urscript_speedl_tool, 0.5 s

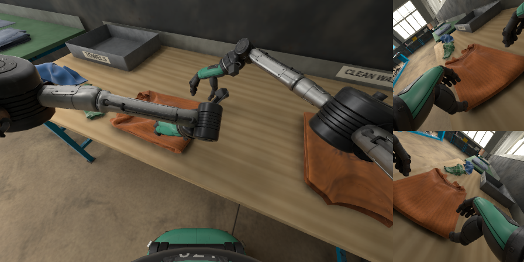R 21 399 497, -18 98 -7, -94 -15 32, 54, tips 15 13 124, 21 81 125, 4 81 126, -12 82 122, -27 84 110. L -66 395 305, -5 98 21, 83 16 -53, 54, tips 15 -12 124, 21 -81 125, 4 -82 125, -13 -82 121, -27 -84 109. Base. Head 0 45. Camera 486, 0 79 62, 100 0 0

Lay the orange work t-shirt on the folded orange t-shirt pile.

speedl(in_tool([0.000, 0.000, 0.000, 0.00, 0.00, 0.00]), a=5) # right
rq_move(112) # right
set_thumb([0.000, 0.000, 0.000]) # right
set_index([0.000, 0.000, 0.000]) # right
set_middle([0.000, 0.000, 0.000]) # right
set_ring([0.000, 0.000, 0.000]) # right
set_little([0.000, 0.000, 0.000]) # right
speedl(in_tool([0.000, 0.000, 0.000, 0.00, 0.00, 0.00]), a=5) # left
rq_move(112) # left
set_thumb([0.000, 0.000, 0.000]) # left
set_index([0.000, 0.000, 0.000]) # left
set_middle([0.000, 0.000, 0.000]) # left
set_ring([0.000, 0.000, 0.000]) # left
set_little([0.000, 0.000, 0.000]) # left
set_base([-0.011, -0.048, 0.056])
set_head([0.00, 0.00])
